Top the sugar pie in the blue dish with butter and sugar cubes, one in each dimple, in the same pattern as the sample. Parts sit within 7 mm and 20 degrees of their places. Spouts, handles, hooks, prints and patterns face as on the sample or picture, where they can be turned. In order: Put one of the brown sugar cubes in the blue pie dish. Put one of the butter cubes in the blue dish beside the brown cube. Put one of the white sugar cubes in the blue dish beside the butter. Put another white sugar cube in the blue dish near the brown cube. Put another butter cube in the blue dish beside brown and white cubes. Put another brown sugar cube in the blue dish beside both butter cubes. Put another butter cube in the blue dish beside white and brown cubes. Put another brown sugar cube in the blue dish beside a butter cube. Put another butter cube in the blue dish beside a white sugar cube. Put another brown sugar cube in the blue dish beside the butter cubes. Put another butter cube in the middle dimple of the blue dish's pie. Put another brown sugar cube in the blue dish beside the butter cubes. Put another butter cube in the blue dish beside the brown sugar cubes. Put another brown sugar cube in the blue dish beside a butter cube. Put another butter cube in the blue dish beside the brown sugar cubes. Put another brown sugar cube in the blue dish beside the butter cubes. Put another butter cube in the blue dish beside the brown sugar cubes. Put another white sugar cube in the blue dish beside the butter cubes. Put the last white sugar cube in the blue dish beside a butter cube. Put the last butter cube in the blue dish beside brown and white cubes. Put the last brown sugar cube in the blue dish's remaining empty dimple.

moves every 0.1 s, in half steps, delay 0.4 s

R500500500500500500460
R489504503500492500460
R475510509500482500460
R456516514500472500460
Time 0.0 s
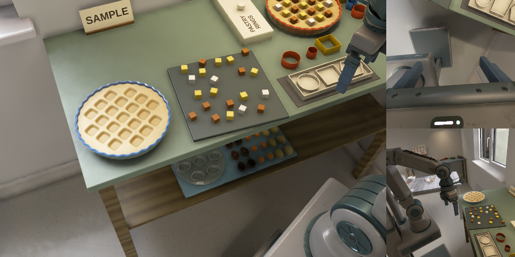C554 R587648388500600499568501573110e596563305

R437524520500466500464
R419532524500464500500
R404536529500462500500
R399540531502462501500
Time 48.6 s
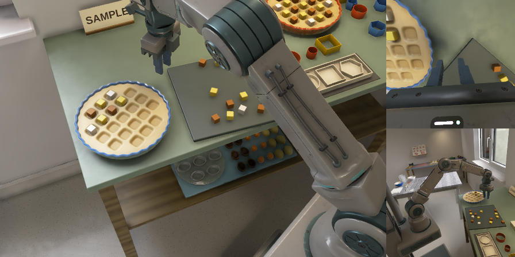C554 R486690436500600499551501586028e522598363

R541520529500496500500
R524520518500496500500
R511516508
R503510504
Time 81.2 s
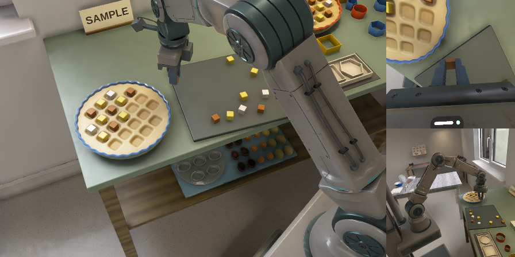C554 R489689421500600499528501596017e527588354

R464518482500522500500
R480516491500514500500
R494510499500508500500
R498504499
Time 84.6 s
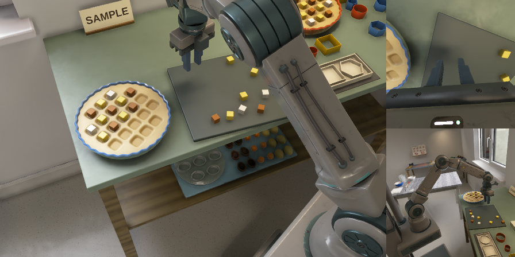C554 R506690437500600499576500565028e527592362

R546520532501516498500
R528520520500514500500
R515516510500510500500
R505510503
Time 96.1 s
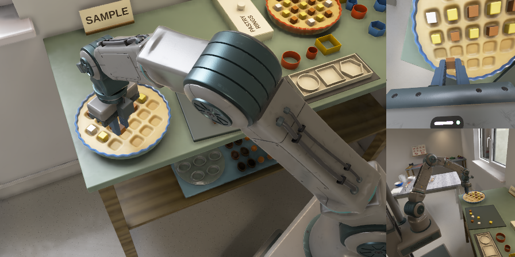C554 R459692383500600499560501580017e515589331

R502500501
hold
hold
hold
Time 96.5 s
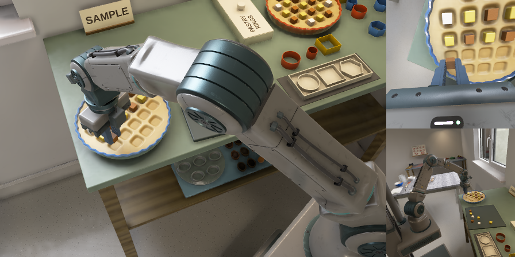C554 R456694380500600499556501583017e512591329

R502512501
R502524501
R502530501
R500526500
R501516498
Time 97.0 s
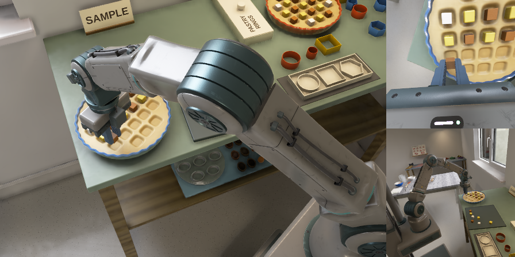C554 R456695380500600499556501583017e512591329

R500508500500500500510
R500502500
hold
hold
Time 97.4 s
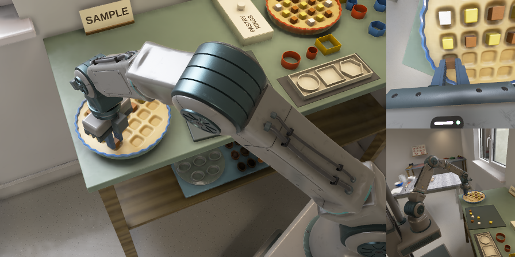C554 R457700380500600499556501583017e511593330

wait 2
R500482500
R504466502500498500500
R526456507500494500500
R550460516500488500500
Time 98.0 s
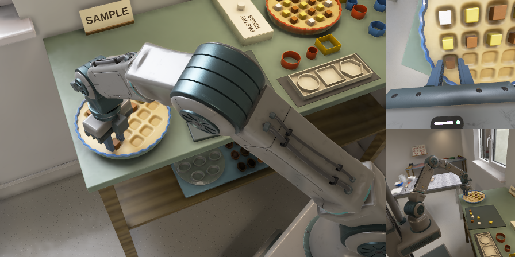C554 R457701380500600499557501583027e510593331

R579468527500484500500
R600478534500480500500
R610488537500480500500
R610492536501480498500
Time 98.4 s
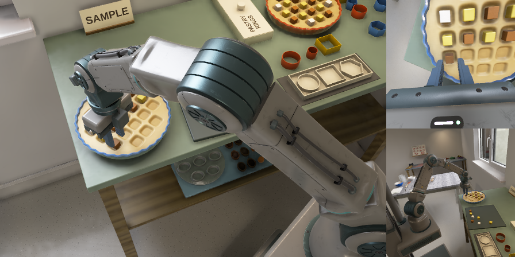C554 R458695381500600499555501584027e513590330

R610496536501480498500e549470515
R610500537501480498500e548474517
R610502537500480500500e547480522
R610504537500480500500
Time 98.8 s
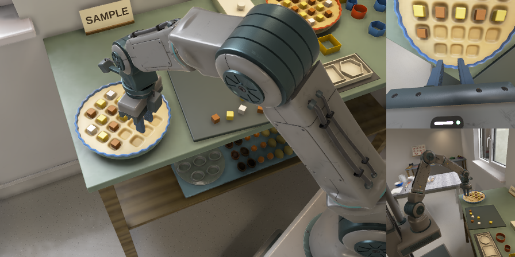C554 R478690387499600499543501590027e526580334

R606506536501480498500
R600512534501480498500
R585518528499480497500
R565520522500480500500
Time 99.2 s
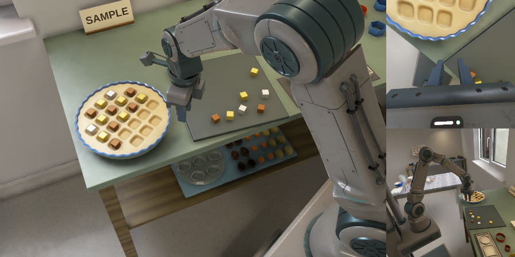C554 R501690395500600499529501596027e537575338

R539520512500484500500
R519518506500490500500
R506512501501494498500
hold
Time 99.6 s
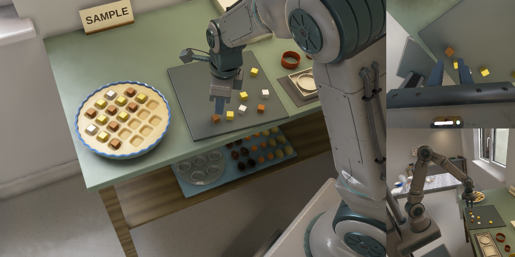C554 R522692402500600499514501599027e545572343

R500500500
hold
R500502500
R500514500500498500500
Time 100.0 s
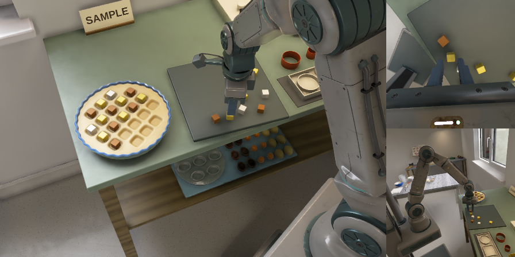C554 R528696404500600499505501600027e546573346

R500528500
R500532500
R500528500500500500497
R500518500
R502510501500500500497
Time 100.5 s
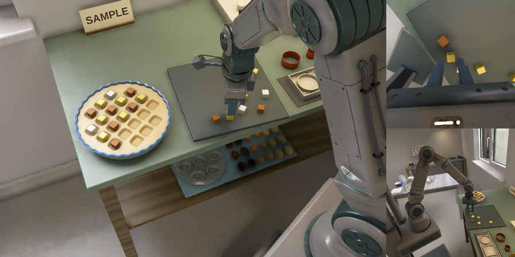C554 R528696404500600500505500600027e546574347

hold
R500500500500500500497
hold
R500500500500500500497
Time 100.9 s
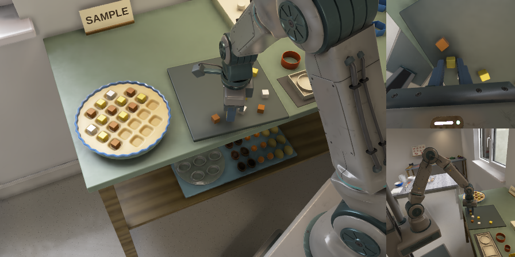C554 R528703404500600499504501600024e543576350

R500500500
hold
hold
R500486500
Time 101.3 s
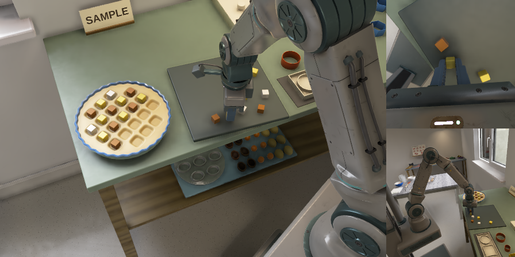C554 R528703404500600499504501600018e543576351

R498472499500500500496
R492454498500506500509
R480446496500512500500
R448450487500516500500
R418462480500520500500
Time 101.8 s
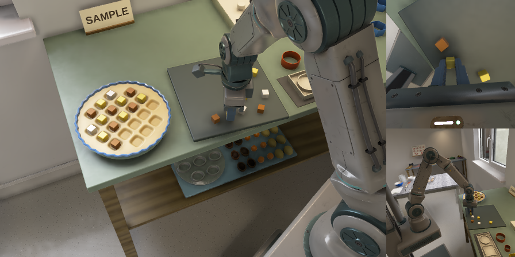C554 R528702404500600499504501600017e544576350

R397476475500520500500e461508472
R391486474499520502500e452516476
R387492472499520502500
R387496472499520502500
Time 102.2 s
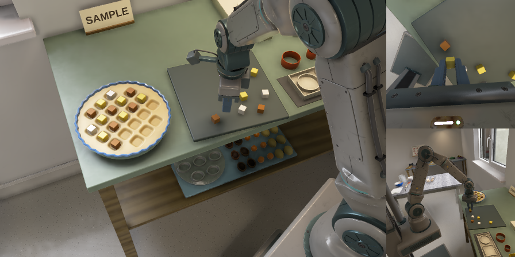C554 R523692403500600499512500599017e545572344

R387500472500520500500
R388504475500522500500
R393508475499522502500
R403512476499520502500
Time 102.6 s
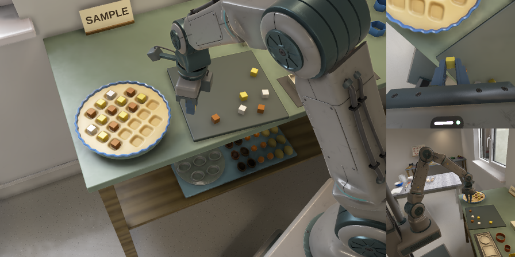C554 R500688397500600499527500596017e536575338

R420514479499520502500
R440518485500520500500
R464518491500516500500
R481518497502512501500
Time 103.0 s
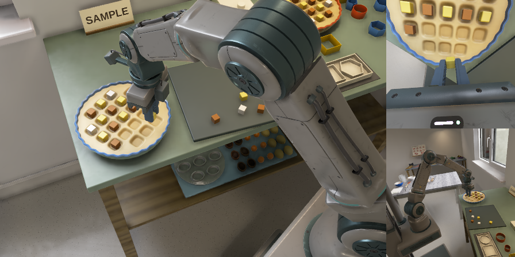C554 R476689392501600499542500591017e524582336

R491510500
hold
hold
hold
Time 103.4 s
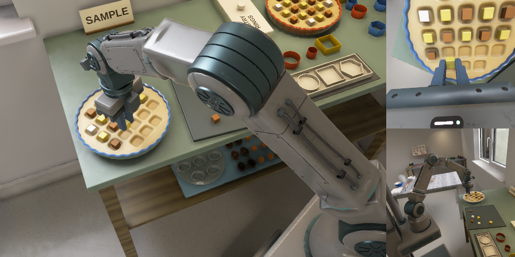C554 R463693388501600499554500584017e515589334

hold
R503514499
R503526499e488512500
R500530500e486514501
R499524502e489512503
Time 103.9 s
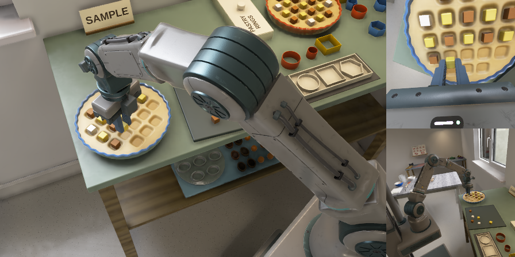C554 R462694388500600500556500583017e514590334

R502516501
R500508500499500502510
hold
hold
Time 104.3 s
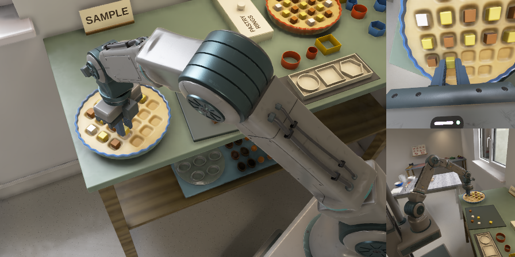C554 R462698388500600500556500583017e513592334

hold
hold
hold
R500486500
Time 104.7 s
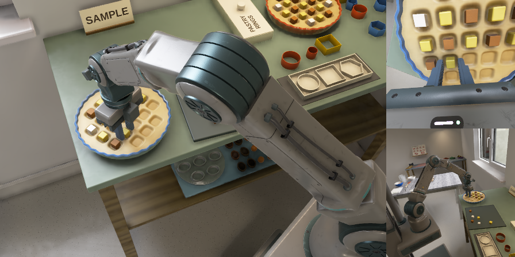C554 R462700388500600499556501583027e512593335

R504470500500502500500
R520458504500506500500
R543458510498510499500
R570466518500514500500
R593478522500518500500
R607488525500520500500
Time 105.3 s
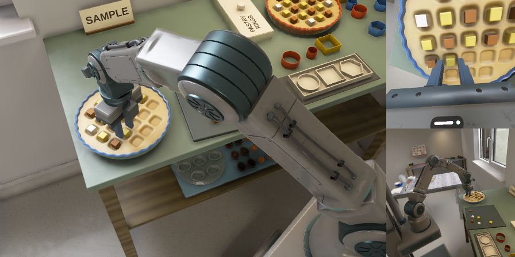C554 R462697388500600499557501582027e513591334

R613494528499518497500
R613498528499518497500e540472506
R611502527500518500500e537476507
R604508523500518500500e535482510
